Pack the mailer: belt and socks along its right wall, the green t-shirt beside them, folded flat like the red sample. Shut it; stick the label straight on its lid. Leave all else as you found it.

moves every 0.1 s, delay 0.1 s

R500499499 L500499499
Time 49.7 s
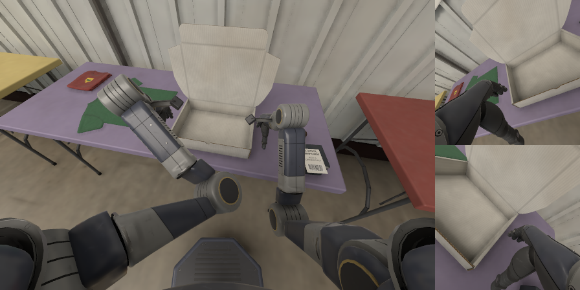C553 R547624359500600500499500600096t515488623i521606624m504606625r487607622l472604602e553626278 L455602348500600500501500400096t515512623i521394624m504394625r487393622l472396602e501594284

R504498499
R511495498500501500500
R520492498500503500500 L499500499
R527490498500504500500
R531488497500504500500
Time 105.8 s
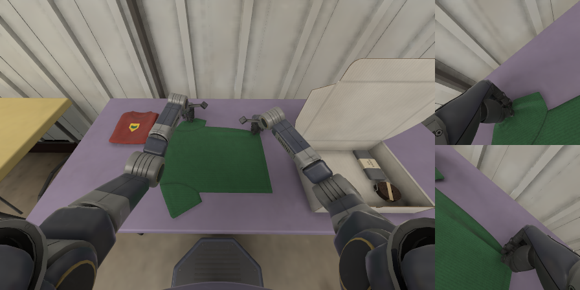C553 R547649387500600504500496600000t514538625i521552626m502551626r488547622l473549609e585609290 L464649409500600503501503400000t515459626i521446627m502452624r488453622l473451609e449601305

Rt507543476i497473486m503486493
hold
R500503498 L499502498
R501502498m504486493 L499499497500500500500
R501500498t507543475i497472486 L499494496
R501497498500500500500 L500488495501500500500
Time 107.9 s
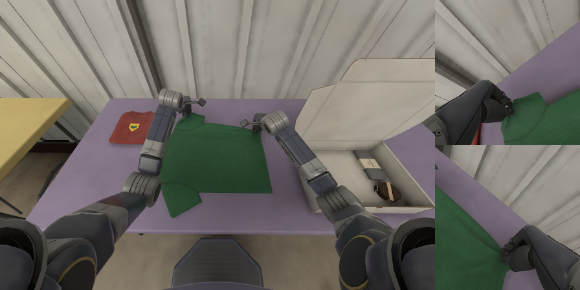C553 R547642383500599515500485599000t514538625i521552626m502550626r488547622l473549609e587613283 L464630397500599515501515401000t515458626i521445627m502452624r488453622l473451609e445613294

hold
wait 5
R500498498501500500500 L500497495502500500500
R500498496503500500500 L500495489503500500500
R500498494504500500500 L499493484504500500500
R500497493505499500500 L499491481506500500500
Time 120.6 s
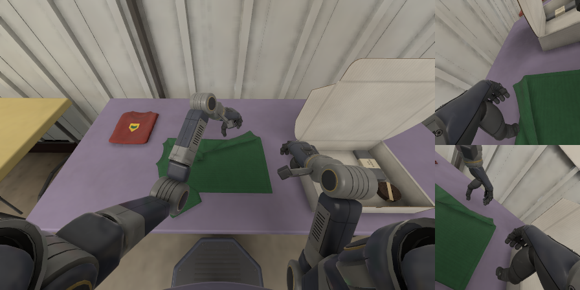C553 R560617322500598521500479598055t515512624i521582625m504582625r488582622l473584609e559634241 L516629371505600505423507436060t515491624i521416625m504416625r487416622l472413609e466613291

L520508511500505501500
L520507511500506500500
L520509511499506500500
L518511510499505501500
L516513508500504501500
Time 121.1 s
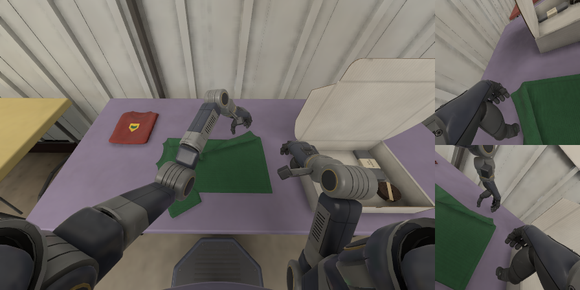C553 R560617322500598521500479598055t515512624i521582625m504582625r488582622l473584609e559634240 L528635379503600502416503446060t515491624i521416625m504416625r487416622l472413609e472604298

L514515508
L511518506
L508519504
L504517502
L501512500
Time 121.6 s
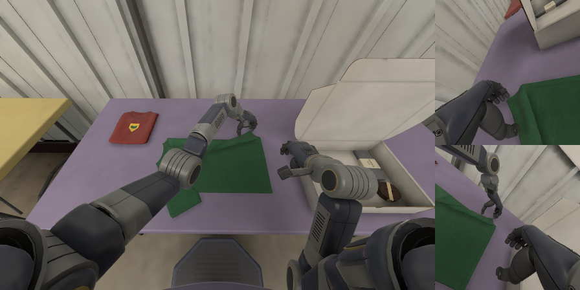C553 R560617322500598521500479598055t515512624i521582625m504582625r488582622l473584609e559634240 L535645383502600501414502449060t515491624i521416625m504416625r487416622l472413609e476595302

L499506499
L499501499
hold
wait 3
L498498499
hold
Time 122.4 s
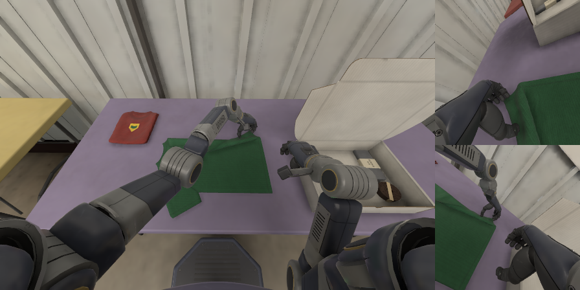C553 R560617322500598521500479598055t515512624i521582625m504582625r488582622l473584609e559634240 L536648383502600501414502449060t515491624i521416625m504416625r487416622l472413609e477594303

hold
hold
L499500498
L499501498
L499502499
hold
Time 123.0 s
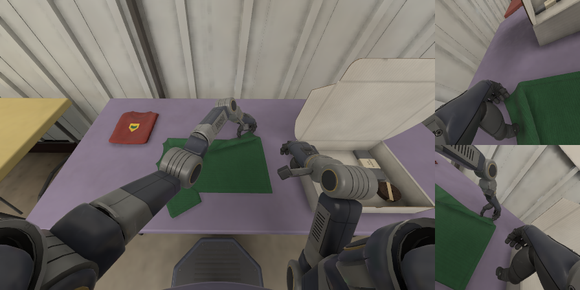C553 R560617322500598521500479598055t515512624i521582625m504582625r488582622l473584609e559634240 L536648383502600501414502449060t515491624i521416625m504416625r487416622l472413609e476595302

L500501499
hold
L499502498
L499503498
hold
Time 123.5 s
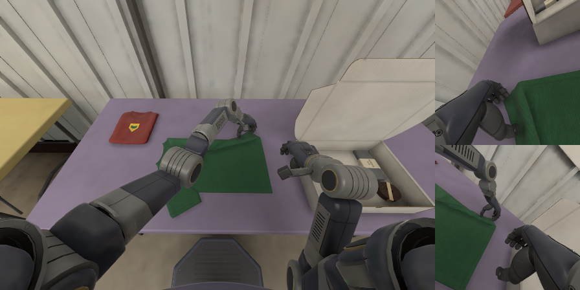C553 R560617322500598521500479598055t515512624i521582625m504582625r488582622l473584609e559634241 L536649383502600502414503449060t515491624i521416625m504416625r487416622l472413609e477594303

Lt501500501
hold
Lt501499501
hold
L498503498t501496500i500506500m500505500r500505500l500505500
L497504497
L496504497m500505500r500505500
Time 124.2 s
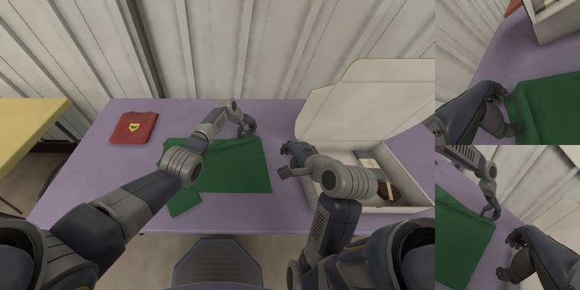C553 R560617322500598521500479598055t515512624i521582625m504582625r488582622l473584609e559634241 L536649383502600502414502449057t515490625i521418625m504418625r487418622l472416609e477594303

L496504497t500496500i500505500m500505500r500505500l500504500
L496504497t500496500i500505500m500505500r500505500l500504500
L495504496t500496500m500505500r500506500l500504500
L495505496t500495500i500504500m500505500r500506500l500504500
L496505497t500496500i500504500m500505500r500506500l500504500
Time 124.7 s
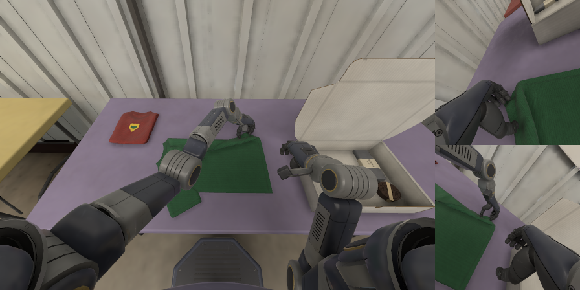C553 R560617322500598521500479598055t515512624i521582625m504582625r488582622l473584609e559634241 L534649383502600502414502449044t515485624i521425625m504425625r487426622l472422609e476596302

L496505497t500496500i500504500m500505500r500506500l500504500
L496505496t500496500i500504500m500505500r500506500l500505500
L495505496t500496500i500504500m500505500r500506500l500505500
L495505496t500496500i500504500m500505500r500506500l500505500
L496505497t500496500i500504500m500505500r500506500l500505500
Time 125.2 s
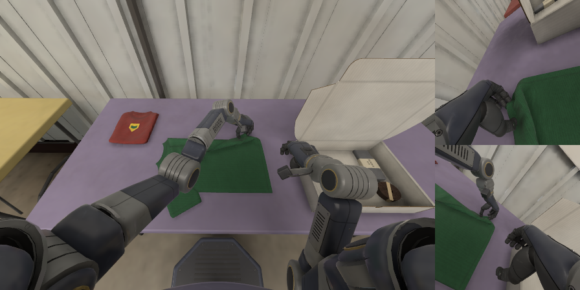C553 R560617322500598521500479598055t515512624i521582625m504582625r488582622l473584609e559634241 L533649382502600502414503449032t515479624i521431625m504433625r487435622l472429609e475598301

L496505497t500497500i500504500m500505500r500506500l500505500
L496505496t500496500i500504500m500505500r500506500l500506500
L496506496i500504500m500505500r500506500l500506500
L495505496t500497500i500504500m500505500r500506500l500506500
L495505496t500497500i500504500m500505500r500506499l500506500
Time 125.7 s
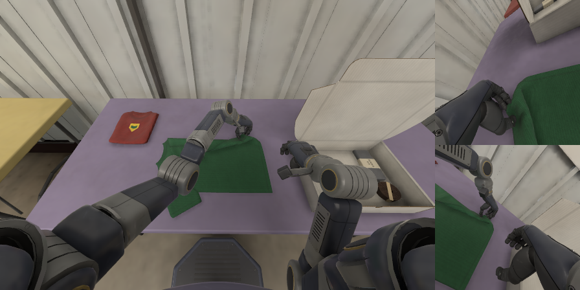C553 R560617322500598521500479598055t515512624i521582625m504582625r488582622l473584609e560634241 L532649381502600502414503449020t515473624i521437625m504441625r487444622l472438609e474600300

L495505496t500497501i500504500m500505500r500506499l501506500
L495505496t500497501i500504500m500505500r500506500l501506500
Lt500497501i500504500m500505500l500506500
Lt500496500i500505500m500505500l500506500
Lt500495500i500505500m500505500l500505500
